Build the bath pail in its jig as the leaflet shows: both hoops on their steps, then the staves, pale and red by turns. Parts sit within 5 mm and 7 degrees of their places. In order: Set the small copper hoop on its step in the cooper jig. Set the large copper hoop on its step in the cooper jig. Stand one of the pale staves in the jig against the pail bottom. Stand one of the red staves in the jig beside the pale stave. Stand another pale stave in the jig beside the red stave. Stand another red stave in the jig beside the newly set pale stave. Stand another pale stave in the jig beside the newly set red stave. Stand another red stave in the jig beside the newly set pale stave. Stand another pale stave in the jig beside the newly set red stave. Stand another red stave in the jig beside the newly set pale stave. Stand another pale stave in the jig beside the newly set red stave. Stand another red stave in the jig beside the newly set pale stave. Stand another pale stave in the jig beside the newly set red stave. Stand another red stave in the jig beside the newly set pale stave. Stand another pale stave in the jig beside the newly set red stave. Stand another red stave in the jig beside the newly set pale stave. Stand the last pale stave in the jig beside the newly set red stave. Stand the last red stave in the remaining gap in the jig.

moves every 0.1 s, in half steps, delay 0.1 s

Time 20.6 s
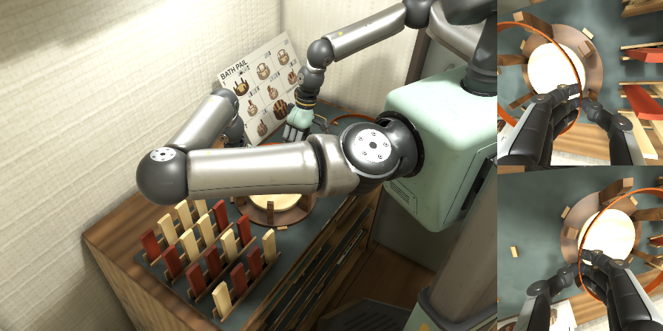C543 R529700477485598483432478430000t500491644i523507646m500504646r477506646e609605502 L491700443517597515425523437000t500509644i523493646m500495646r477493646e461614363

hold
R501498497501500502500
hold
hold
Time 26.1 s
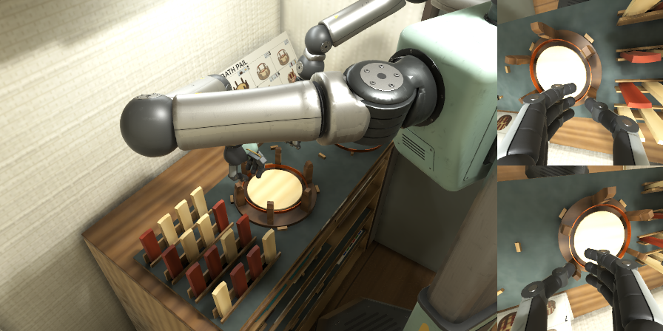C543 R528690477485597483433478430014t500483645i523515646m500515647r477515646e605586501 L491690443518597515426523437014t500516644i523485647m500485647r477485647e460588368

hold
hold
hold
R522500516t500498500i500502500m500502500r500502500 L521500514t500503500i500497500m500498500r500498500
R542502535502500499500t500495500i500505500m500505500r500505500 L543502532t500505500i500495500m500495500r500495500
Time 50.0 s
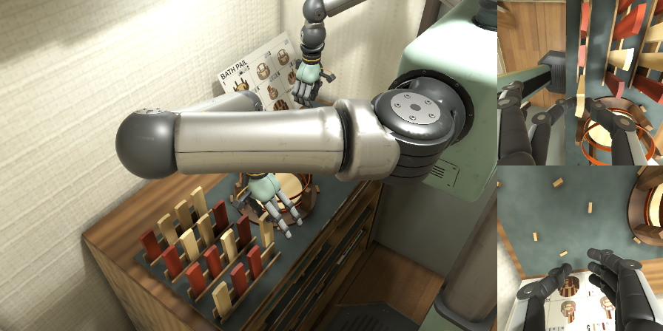C543 R543688526500600500431500428024t500478645i523520646m500520646r477520646e610583524 L500683404509599493424512563005t500513645i523413641m500491647r477412640e464579352

L483438596i500504502r500506503e510448578
L484460606i500503501r500506503e518450594
L483474614e521468599
L483484614i500503501r500503502e524490600
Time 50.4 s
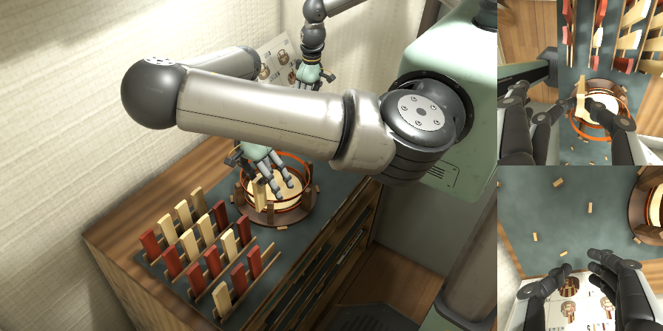C543 R543688527500600499431500428024t500478645i523520646m500520646r477520646e610583524 L497671426509599492424512563005t500513644i523419644m500491647r477420644e468569371

L483494614e528500600
L483498616503498501500e535506601
L483500614e544508601
L484500611
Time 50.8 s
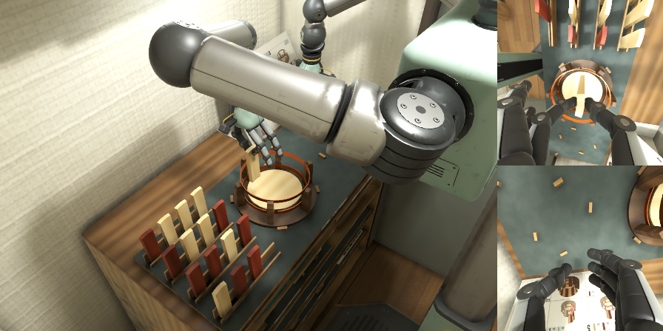C543 R543688527500600500431500428024t500478645i523520646m500520646r477520646e610583524 L493670452510599492423513563005t500513644i523421644m500491647r477422645e476570393

L484500602i500502501
L486500583
L490504556
L494504532
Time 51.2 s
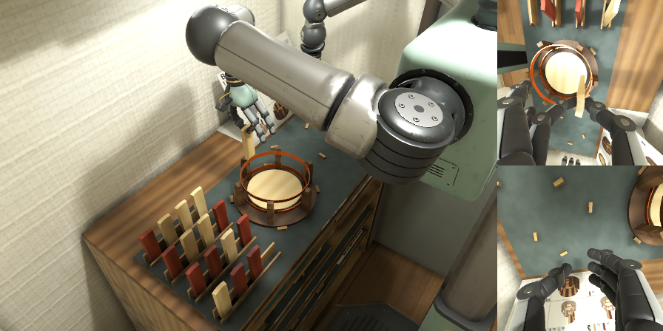C543 R543688527500600499431500428024t500478645i523520646m500520646r477520646e610583524 L490671474510599492423513563005t500513644i523422645m500491647r477422645e487573409

L496504511
hold
L500498496
hold
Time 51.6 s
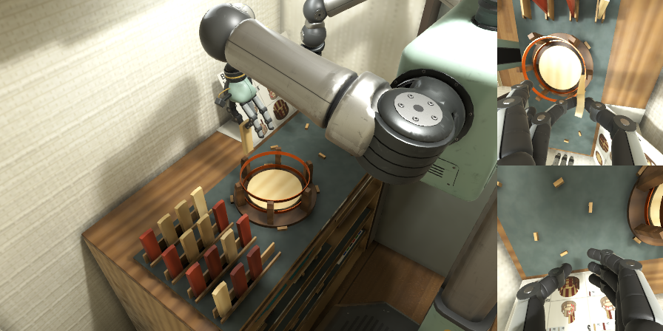C543 R543688527500600500431500428024t500478645i523520646m500520646r477520646e610583524 L490671477510599493423512563005t500513644i523422645m500491647r477422645e488574411

hold
hold
L502500495
L501500493
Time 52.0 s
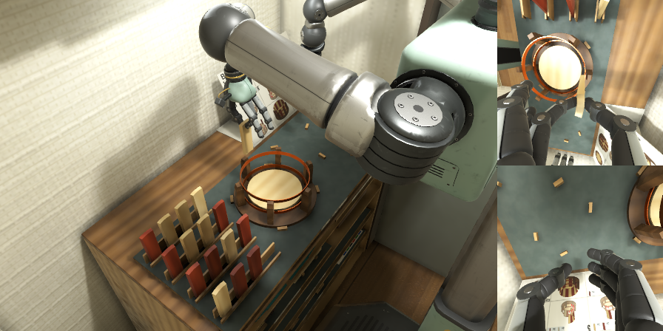C543 R543688527500600499431500428024t500478645i523520646m500520646r477520646e610583524 L490671477510599493423512563005t500513644i523422645m500491647r477422645e488574411

hold
hold
hold
L500516496497498499500
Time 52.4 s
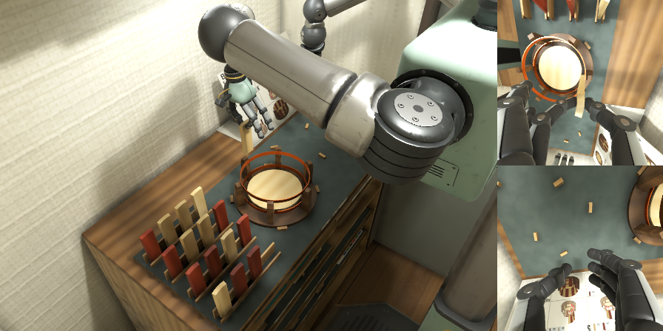C543 R543688527500600499431500428024t500478645i523520646m500520646r477520646e610583524 L490672477510599493423512563005t500513644i523422645m500491647r477422645e488574411

L499534494496496497500
L504548494
L504558491500498500500
L504564491
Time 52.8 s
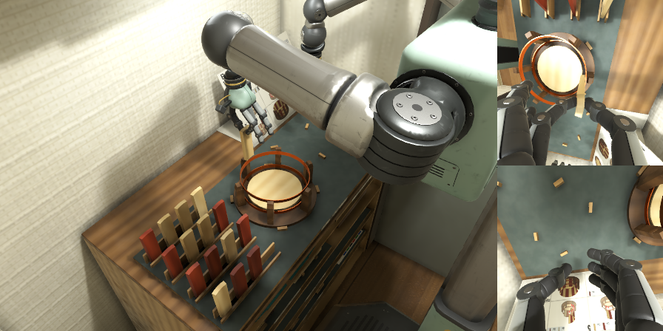C543 R543688527500600499431500428024t500478645i523520646m500520646r477520646e610583524 L490680477511599491422514561005t500513644i523423645m500491647r477422645e489581413

L504564491
L504556494
L504548496
L501534497
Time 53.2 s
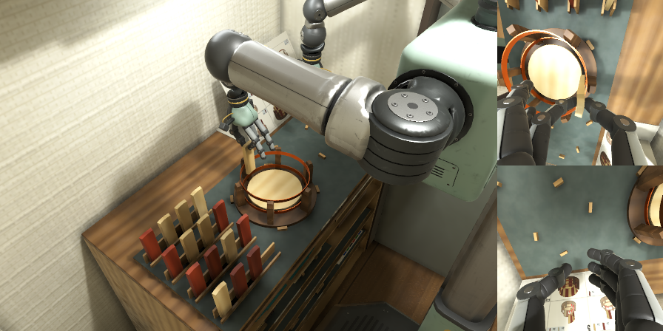C543 R543688527500600499431500428024t500478645i523520646m500520646r477520646e610583524 L491694476511599491422514561005t500513644i523423645m500491647r477422645e490589415

L498524496
L500520496
L502522495t500491496m500515493
L502522495t500497499m500505498
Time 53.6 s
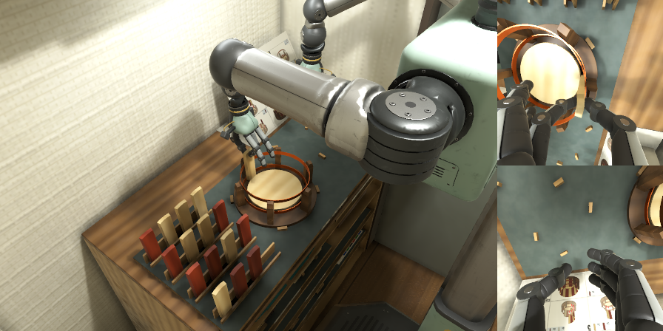C543 R543688527500600499431500428024t500478645i523520646m500520646r477520646e610583524 L491700476511599491422514561005t500513644i523423645m500490647r477422645e491593415

L502518495t500501500m500499500
hold
Lt500501500
Lt500501500m500500499
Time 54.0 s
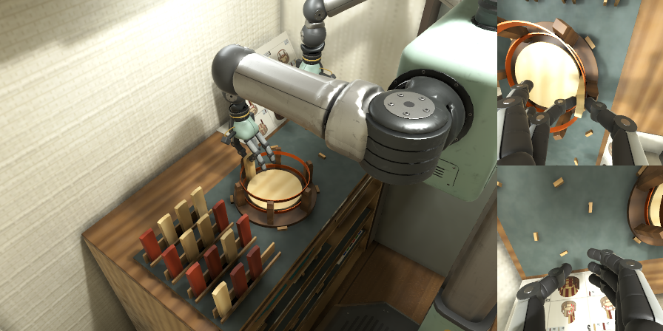C543 R543688527500600499431500428024t500478645i523520646m500520646r477520646e610583524 L491703476511599491422514561009t500515645i523423645m500488647r477422645e491595416

Lt500503500m500498500
Lt500508500i500492496m500491500r500492496
Lt500509500i500486492m500490500r500486492
Li500486492m500493500r500486492
L501486497t500506500i500487491r500487491
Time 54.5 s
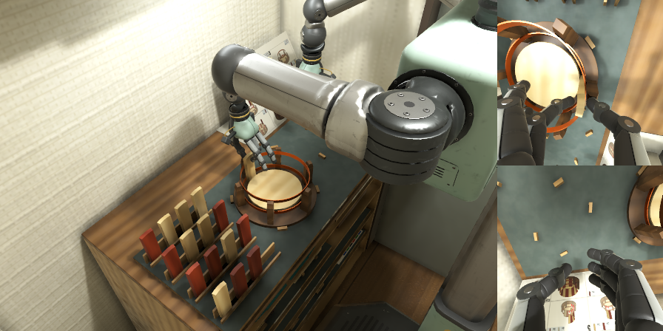C543 R543688527500600499431500428024t500478645i523520646m500520646r477520646e610583524 L491703476511599491422514561023t500521645i523413640m500481647r477413640e491595416

L499464498i500489493r500488491
L496448475t500501500i500492494r500491493
L494444438t500498500i500494495
L489456407i500496497e439454423
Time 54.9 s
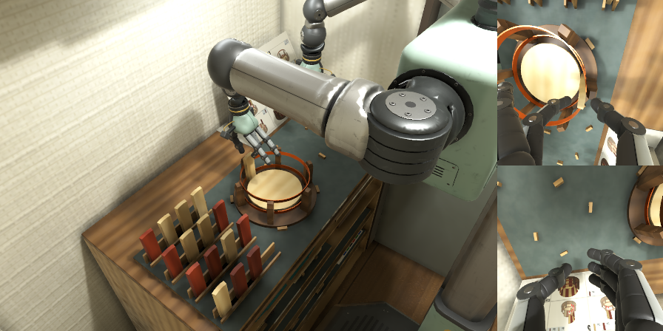C543 R544688527500600499431499428024t500478645i523520646m500520646r477520646e610583524 L490695473510599492422513561029t500525645i523401632m500479647r477399631e484587409

L490478386r500499499
L491494377
L493498380500502500500
L492498381500502500500
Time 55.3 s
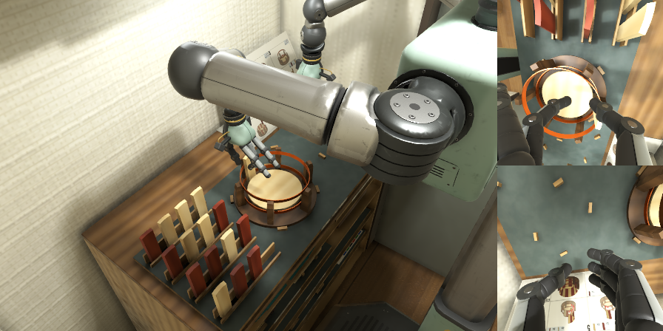C543 R543688526500600500431500428024t500478645i523520646m500520646r477520646e610583524 L487691448510599492422513561027t500523645i523397629m500479647r477398629e471582387

L492498378
L493498380500502500500e475492398
L492498378e483490399
L493498380
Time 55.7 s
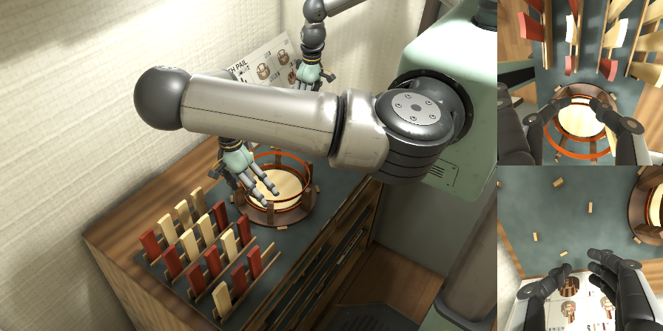C543 R543688527500600499431500428024t500478645i523520646m500520646r477520646e610583524 L485691422509599493423512562027t500523645i523397629m500479647r477398629e465579363

L492500378e495518379
L492500381500502500500
L492498383
L494502391
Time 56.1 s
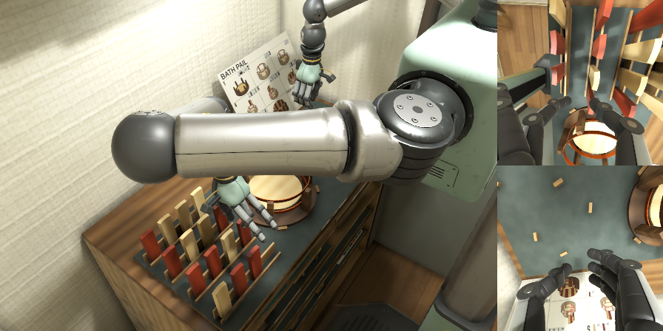C543 R543688526500600500431500428024t500478645i523520646m500520646r477520646e610583524 L482691396509599493423512563027t500523645i523397629m500479647r477398629e466582334

L495510402e527528399
L497514432
L499520458
L500516482
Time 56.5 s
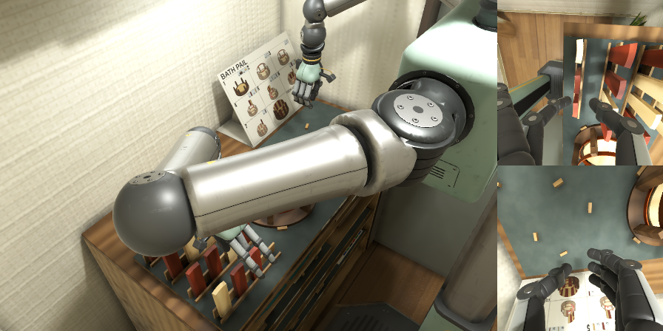C543 R543687526500600500431500428024t500478645i523520646m500520646r477520646e610583524 L481693377509599493423512563027t500523645i523397629m500479647r477398629e471587318

hold
hold
hold
hold
